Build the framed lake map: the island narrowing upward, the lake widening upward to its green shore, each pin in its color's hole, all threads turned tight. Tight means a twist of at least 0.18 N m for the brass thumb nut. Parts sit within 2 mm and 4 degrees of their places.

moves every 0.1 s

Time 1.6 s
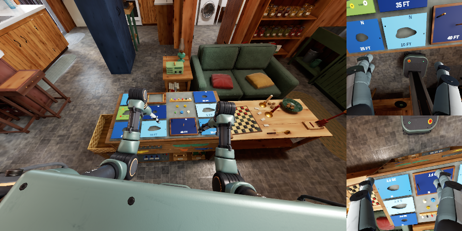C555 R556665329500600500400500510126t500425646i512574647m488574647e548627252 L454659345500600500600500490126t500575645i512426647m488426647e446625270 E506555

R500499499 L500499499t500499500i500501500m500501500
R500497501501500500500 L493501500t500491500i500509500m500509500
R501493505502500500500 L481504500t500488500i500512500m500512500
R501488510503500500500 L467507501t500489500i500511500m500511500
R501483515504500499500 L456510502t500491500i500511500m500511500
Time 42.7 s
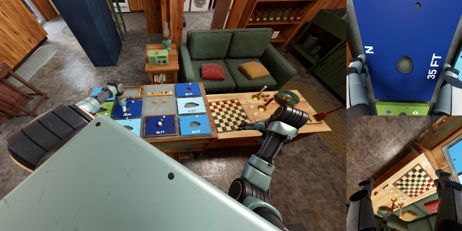C558 R603646307508599513415500552126t500425646i512574647m488574647e560621238 L408685375500600501508501400126t500587639i512417641m488418643e397599300 E532558

Lt500496502i500503501m500503501
Lt500492504i500506503m500505502
Lt500489505i500508504m500506502
Lm500508503
hold
L500498499
L501497498
L501496498t500492504m500508504
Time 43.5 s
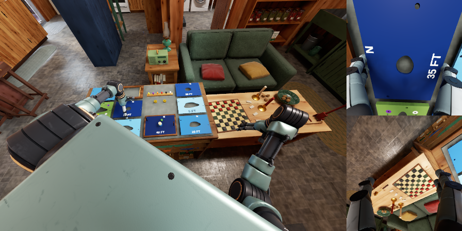C558 R603646307508599513415500552126t500425646i512574647m488574647e560621238 L408685375500600501508501400126t500584640i512419642m488419642e397599300 E532558

L500495499
L500492499
L501487498
L505478496501500500500
L510470493
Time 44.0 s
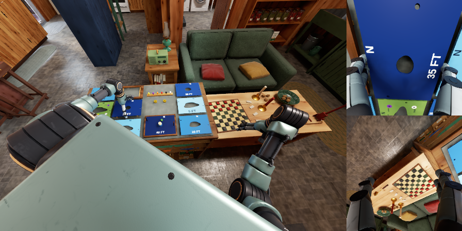C559 R603646307508599513415500552126t500425646i512574647m488574647e560621237 L409680374500600501508501400126t500584640i512419642m488419643e394595300 E532558

L518461489
L527461484
L539471477
L546485472499500500500
L551494470
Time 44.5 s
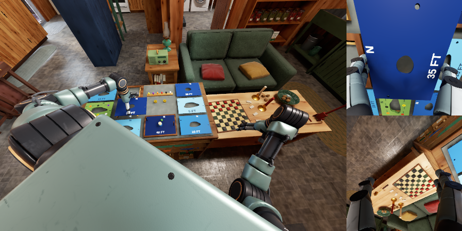C558 R603646307508599513415500552126t500425646i512574647m488574647e561621238 L424666366500600501508501400126t500584640i512419642m488420643e386584299 E532558

L551497472
L551498471
L550497471
L550497471499500500500
L549498472
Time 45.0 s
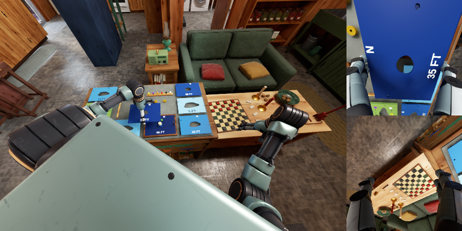C558 R603646307508599513415500552126t500425646i512574647m488574647e560621238 L450665352500600501508501400126t500584640i512419642m488420643e397605292 E532558

L547498473
L543498475
L537498478
L528499484
L517503489499500500500
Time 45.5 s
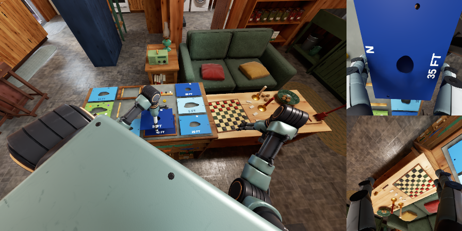C558 R603646307508599513415500552126t500425646i512574647m488574647e560621238 L470665341500600500508500400126t500584640i512419642m488420643e420623281 E532558

L509506494
hold
hold
hold
Lt500493503i500505502m500509503
hold
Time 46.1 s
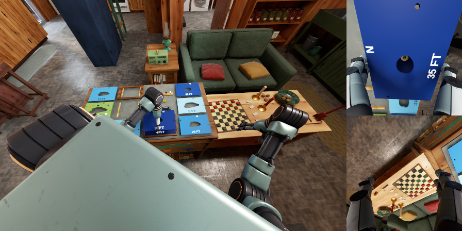C558 R603646307508599513415500552126t500425646i512574647m488574647e560621238 L473667340500600500508500400126t500584640i512420642m488420643e424625279 E532558

hold
hold
hold
hold
L500499499
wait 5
L490497504t500491505i500503502m500508504
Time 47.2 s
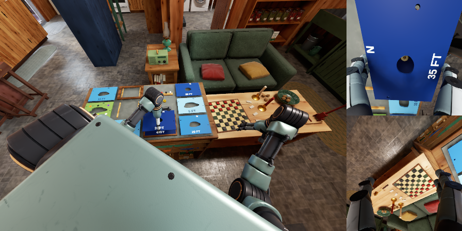C558 R603646307508599513415500552126t500425646i512574647m488574647e560621238 L473667340500600500508500400126t500585639i512420643m488421643e424625279 E532558

L478496511
L464497519
L457498523
L452498526
L451498526
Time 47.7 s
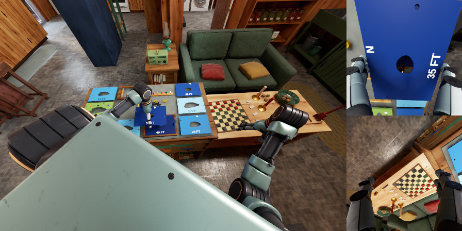C558 R603646307508599513415500552126t500425646i512574647m488574647e560621238 L455666349500600499508499400126t500584640i512419643m488419643e403611289 E532558

L451498526
L452498525t500493503m500510504
L451498525
L452499525
L451499526501500500500
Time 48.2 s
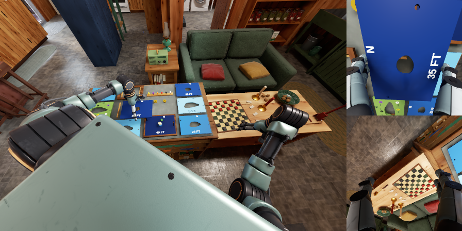C558 R603646307508599513415500552126t500425646i512574647m488574647e560621238 L430666363500600499508499400126t500585640i512419643m488420643e388589298 E532558

L453502525
L458510522
L466520518
L475526512
L484525508
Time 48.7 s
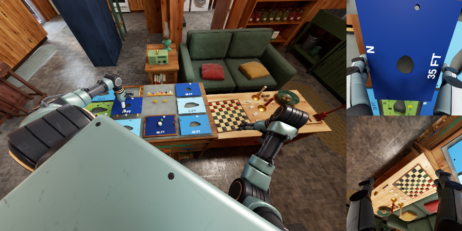C558 R603646307508599513415500552126t500425646i512574647m488574647e561621238 L411673374500600500508500400126t500585640i512419643m488420643e390590301 E532558

L492520504
L496514501
L499506499
L500501498
hold
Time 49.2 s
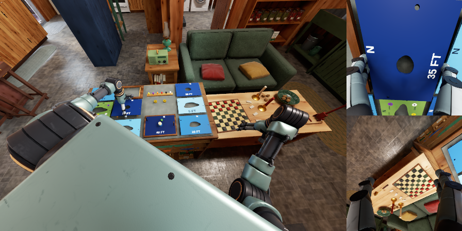C559 R603646307508599513415500552126t500425646i512574647m488574647e560621238 L408680375500600500508500400126t500585640i512419643m488420643e395596301 E532558

hold
hold
hold
hold
Lt500492504i500503501m500511504
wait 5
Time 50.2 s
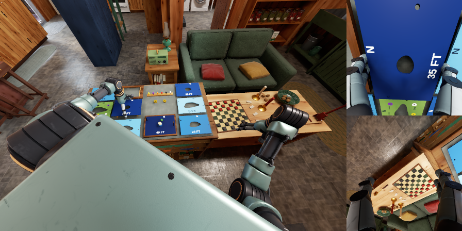C559 R603646307508599513415500552126t500425646i512574647m488574647e560621238 L408680375500600500508500400126t500585640i512420643m488421643e395596301 E532558

L501504498
L501510498
L501511498
L501508499t500494503i500502501m500507503
Lt500498501i500501500m500502501
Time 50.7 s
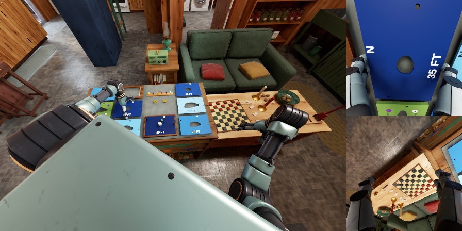C559 R603646307508599513415500552126t500425646i512574647m488574647e560621238 L408685375500600500508500400126t500585640i512419643m488420643e397599300 E532558

Lt500501499i500499499m500499499
Lt500502499i500498499m500498499
Lt500503498i500497498m500497498
Li500497498
Lt500501499m500497498
Li500498499
Lt500499500m500498498
Lm500498499
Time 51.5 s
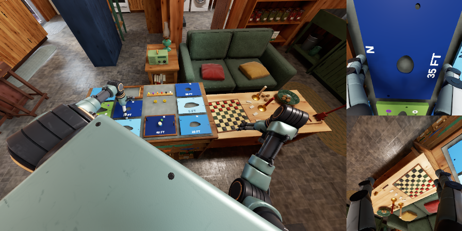C558 R603646307508599513415500552126t500425646i512574647m488574647e560621238 L408685375500600500508500400126t500587637i512415640m488415639e398599301 E532558

hold
Lt500500501i500499500
hold
L500498499
L500492499
L500486499
L500483498
L500484499
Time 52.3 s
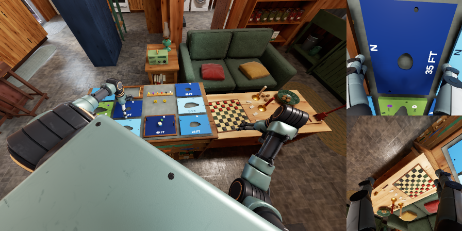C558 R603646307508599513415500552126t500425646i512574647m488574647e560621238 L408681375500600500508500400126t500587638i512414640m488414639e395596300 E532558

L500490499
L500495499
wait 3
Lt500498501i500502501m500502501
Lt500494503i500506503m500506503
Lt500490506i500510506m500510506
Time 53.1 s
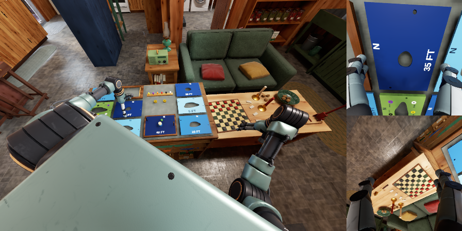C558 R603646307508599513415500552126t500425646i512574647m488574647e560621238 L408679375500600500508500400126t500584640i512417641m488417641e394595301 E532558

Lt500490506i500510506m500510506
Lm500508505
Lt500496502
Li500502501
hold
L501497498t500496500i500505500m500505500
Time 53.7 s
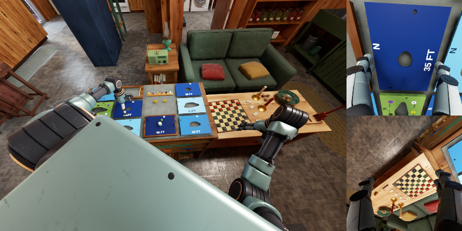C558 R603646307508599513415500552126t500425646i512574647m488574647e560621238 L408679375500600500508500400126t500575645i512425646m488426647e394595301 E532558

L507490496t500488500i500513500m500512500
L515481493500501500500t500488500m500512500
L524472488500508500500t500490500i500511500m500511500
L532467485500516500500t500493500i500511500m500511500
L539472482500526500500t500494500i500512500m500511500
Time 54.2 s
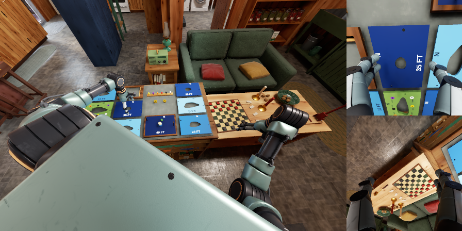C558 R603646307508599513415500552126t500425646i512574647m488574647e561621238 L417669371500600500497500400102t500561646i512441647m488442647e388588300 E532558

L544481480500534499500t500494500i500512500m500511500
L548491478499539499500t500494500i500512500m500511500
L550496478499540500500t500493500i500512500m500511500
L550498478500539500500t500492500i500512500m500511500
L549498479500539500500t500491500i500512500m500512500
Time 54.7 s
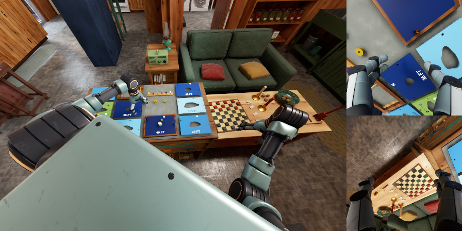C558 R603646307508599513415500552126t500425646i512574647m488574647e560621238 L441664361500600500437500422075t500551646i512459647m488458647e394598297 E532558

L549499478500539500500t500491500i500512500m500512500
L549499478500538500500t500491500i500512500m500512500
L551499477500532500500t500491500i500512500m500512500
L551499478500524500500t500489500i500511500m500512500
L546503480500513500500t500488500i500505500m500506500
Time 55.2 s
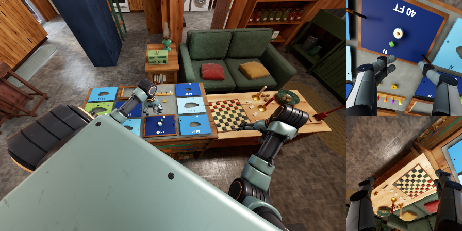C558 R603646307508599513415500552126t500425646i512574647m488574647e560621238 L466664351500600500404500470045t500538646i512476647m488475647e418620290 E532558

L540507482t500487500i500505500m500506500
L525513488t500487500
L509516495t500497499i500504499m500504499
L500511499t500495498i500505498m500506498
Lt500496500i500500499m500500499
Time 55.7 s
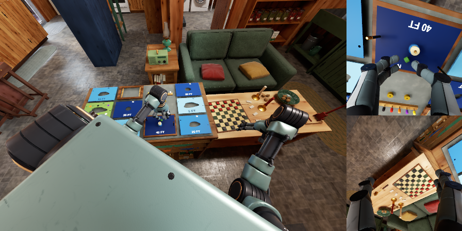C558 R603646307508599513415500552126t500425646i512574647m488574647e560621238 L477670347500600500403500475025t500524645i512482646m488482646e433627283 E532558

Lt500496500i500499500m500499500
Li500498501
hold
hold
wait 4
L499500499
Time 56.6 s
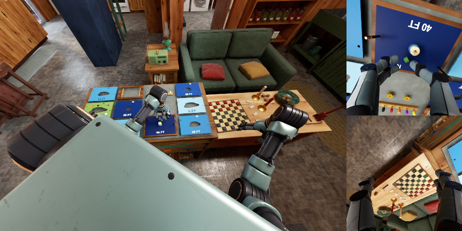C558 R603646307508599513415500552126t500425646i512574647m488574647e560621238 L477670347500600500403500475022t500521645i512481646m488482646e433626283 E532558

hold
hold
hold
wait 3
L501504500
L502509500
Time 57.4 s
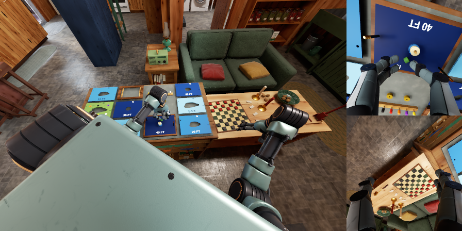C558 R603646307508599513415500552126t500425646i512574647m488574647e560621238 L477671347500600500403500475022t500521645i512481646m488482646e433627282 E532558

L502512500
L500512500
L500511499
L500509498
L500505499
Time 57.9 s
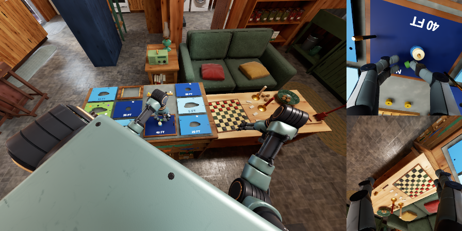C558 R603646307508599513415500552126t500425646i512574647m488574647e560621238 L478677347500600500403500475022t500521645i512481646m488482646e434627281 E532558

L499502500
L500500500
L501499501
L502498501
L503498502
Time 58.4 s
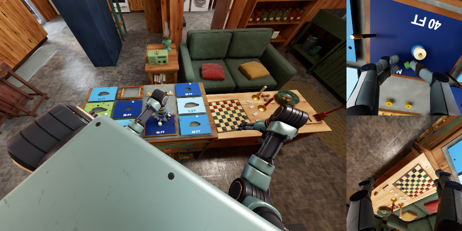C558 R603646307508599513415500552126t500425646i512574647m488574647e560621238 L478678348500600500403500475022t500521645i512481646m488482646e435627281 E532558

L503498502
L502497502
L502497501
L502498501
L502499502
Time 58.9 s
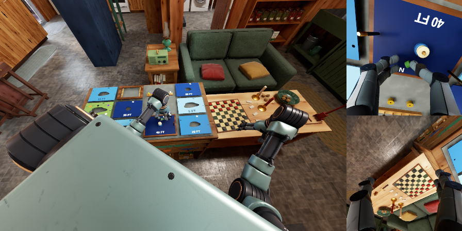C558 R603646307508599513415500552126t500425646i512574647m488574647e560621238 L479677349500600500403500475022t500521645i512481646m488482646e436627282 E532558

L503498502
L503498502
L503498502
L503498503
L503498503
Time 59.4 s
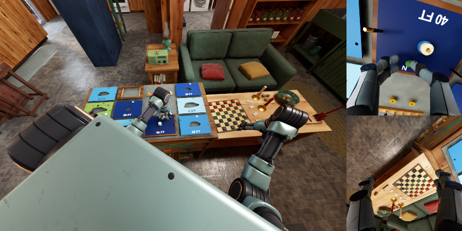C558 R603646307508599513415500552126t500425646i512574647m488574647e560621238 L481676351500600500403500475022t500521645i512481646m488482646e438627284 E532558

L502496501
L500494499
L500494499
hold
hold
hold
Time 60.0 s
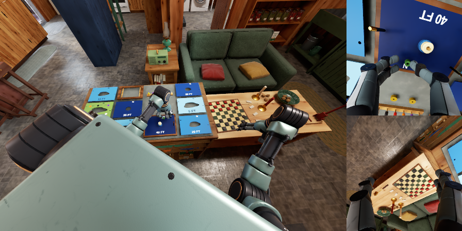C558 R603646307508599513415500552126t500425646i512574647m488574647e560621238 L481675351500600500403500475022t500521645i512481646m488482646e439627285 E532558

L498499500500493500500
L496499501500486500500
L495500501500482500500
L496500501500481500500
L496500501500481500500
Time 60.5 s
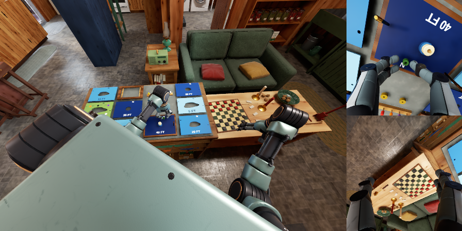C558 R603646307508599513415500552126t500425646i512574647m488574647e560621238 L480675352500600500411500454022t500521645i512481646m488482646e437627285 E532558

L496499501500481500500
L495499501500482500500
L496499501500483500500
L497500501500489500500
hold
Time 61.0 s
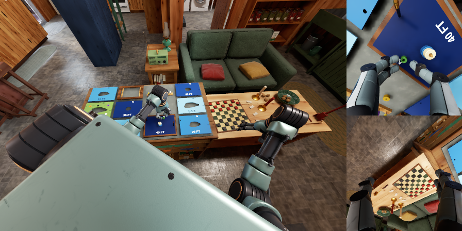C558 R603646307508599513415500552126t500425646i512574647m488574647e560621238 L478675353500600499428500430022t500521645i512481646m488482646e436626286 E532558

L500499499
hold
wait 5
L500502498
L499505497
L499507497
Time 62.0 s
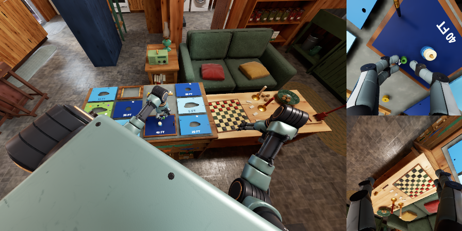C558 R603646307508599513415500552126t500425646i512574647m488574647e560621238 L478677353500600499429500430022t500521645i512481646m488482646e435626286 E532558

L500508498
L500507499
L500504499
L500501499
hold
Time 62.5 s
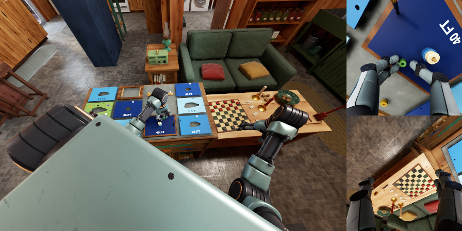C558 R603646307508599513415500552126t500425646i512574647m488574647e560621238 L478680352500600499429500430022t500521645i512481646m488482646e436626285 E532558

hold
Lt500495500i500505500m500504500
hold
Lt500495500
Lt500495500i500505500m500504500
Lt500495500i500505500m500504500
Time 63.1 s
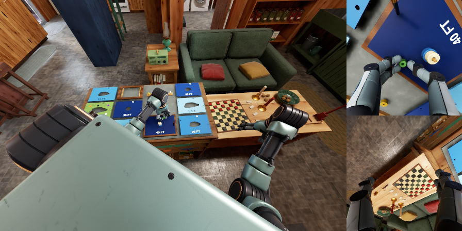C558 R603646307508599513415500552126t500425646i512574647m488574647e560621238 L478680352500600499429500430011t500514645i512487647m488486646e436626285 E532558

Lt500495500i500505500m500504500
Lt500495500i500505500m500504500
Lt500499500i500501500m500499500
Lt500496498i500503498m500502499
Lt500494497i500504498m500504498
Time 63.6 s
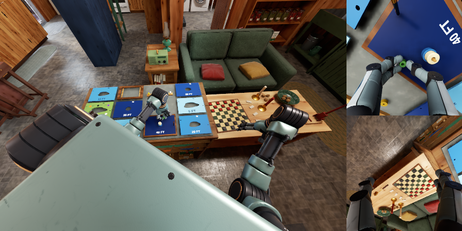C558 R603646307508599513415500552126t500425646i512574647m488574647e560621238 L478680352500600499429500430006t500512646i512489647m488488646e436626285 E532558

hold
Lt500496499
Lm500503499
hold
Lt500496498
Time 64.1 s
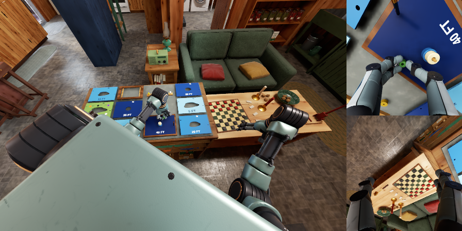C558 R603646307508599513415500552126t500425646i512574647m488574647e560621238 L478680352500600499429500430006t500511646i512489647m488488646e436626285 E532558

L500497499
L500492499
L500484499
L499476499
L497475495i500505498m500504499
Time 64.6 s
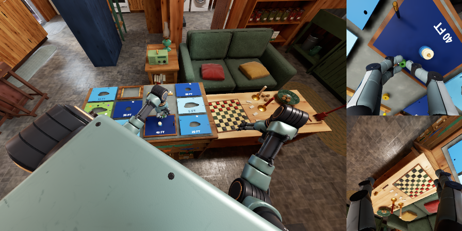C558 R603646307508599513415500552126t500425646i512574647m488574647e560621238 L478673352500600500429500430006t500511645i512489647m488488646e435626286 E532558

L492479486t500495498
L489487481500491500500
L489493483500475500500
L492498487500464500500
L494499489500459500500
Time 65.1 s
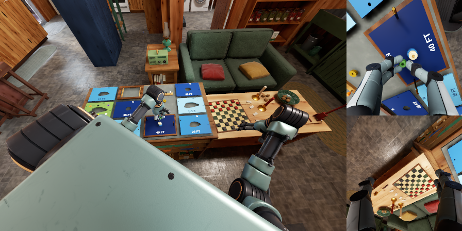C558 R603646307508599513415500552126t500425646i512574647m488574647e560621238 L474668345500600500458500409005t500511645i512489646m488489646e427625283 E532558

L494500490500458500500
L495499491500459500500
L494499490500468500500
L494499490500483500500
L495500492500495500500
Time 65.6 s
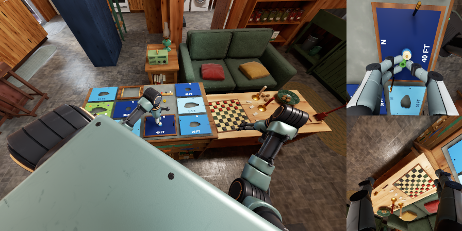C558 R603646307508599513415500552126t500425646i512574647m488574647e560621238 L471668341500600500508500400005t500511645i512489646m488489646e422624280 E532558

L497502494
L499502497
L500501498500500500500
hold
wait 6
L505500497
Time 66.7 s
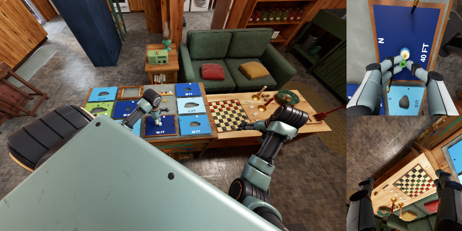C558 R603646307508599513415500552126t500425646i512574647m488574647e560621238 L470669340500600500508500400005t500511645i512489646m488489646e421624279 E532558

L510501496
L509501496
L503501498
L500502499
L499502499
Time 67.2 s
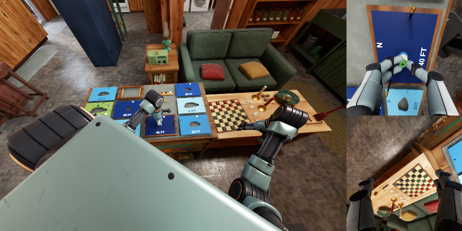C558 R603646307508599513415500552126t500425646i512574647m488574647e560621238 L473670339500600500508500400005t500511645i512489646m488489646e425626277 E532558

L499502499
L500502499
hold
hold
hold
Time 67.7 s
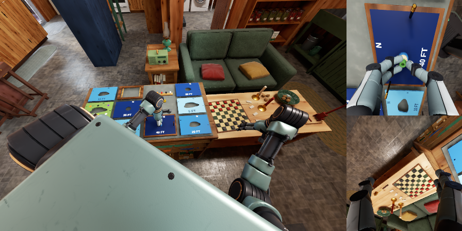C558 R603646307508599513415500552126t500425646i512574647m488574647e560621238 L473672339500600500508500400005t500511645i512489646m488489646e425626276 E532558

L499501499
L499503499t500496499i500504499
Lt500499500i500501500m500501500
Lt500501500i500499500m500499500
Lt500502500i500498500m500498500
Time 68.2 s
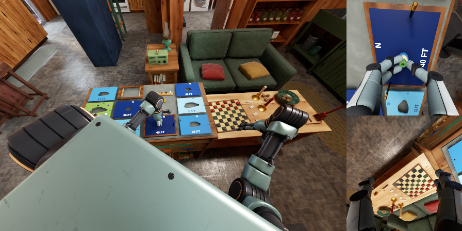C558 R603646307508599513415500552126t500425646i512574647m488574647e560621238 L473673339500600500508500400007t500512646i512489647m488488647e425626276 E532558

Lt500503500i500496500m500496500
Lt500504500i500495500m500495500
Lt500507500i500493500m500494500
hold
hold
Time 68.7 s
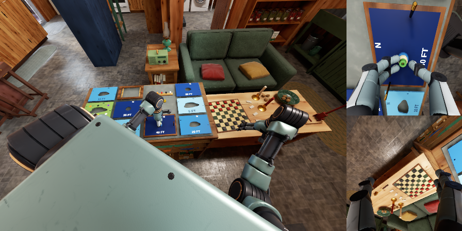C558 R603646307508599513415500552126t500425646i512574647m488574647e560621238 L473673339500600500508500400020t500519646i512482647m488482647e425626276 E532558

hold
hold
hold
L500491499
L500482499
L500478499
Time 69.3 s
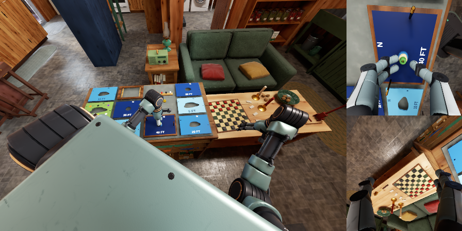C558 R603646307508599513415500552126t500425646i512574647m488574647e560621238 L473668339500600500508500400023t500521646i512480647m488481647e424626277 E532558

L500481499
L500488499
hold
L500498499
hold
Lm500499500
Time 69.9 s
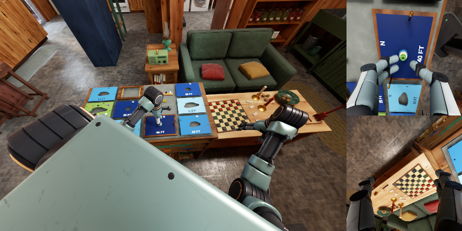C558 R603646307508599513415500552126t500425646i512574647m488574647e560621238 L473664339500600500508500400023t500521646i512480647m488481647e424625279 E532558

Lt500513503i500487503m500487503
Lt500541502i500461502m500459502
Lt500564491i500433491m500441495
Lt500566480i500436484m500439485
Lt500545478i500451479m500451479
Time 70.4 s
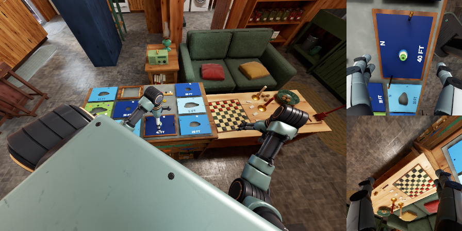C558 R603646307508599513415500552126t500425646i512574647m488574647e560621238 L473664339500600500508500400126t500587638i512415641m488420642e424625279 E532558

Lt500524484i500475484m500470483
hold
Lt500505496
Lt500505495
L494499502t500486511i500516510m500517511
